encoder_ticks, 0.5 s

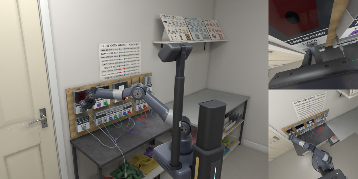R joints -48 58 32 -25 57 40, 622 509 258, 63 18 -76, 26 -96 -1, 15. Torso joints 442. Base. Camera -827 844 820, 85 -46 -27, -48 -88 0
1501,2708,2408,1766,2693,2507,15,442,0,0,2048

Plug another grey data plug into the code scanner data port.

1508,2741,2346,1777,2715,2487,0,442,0,0,2048
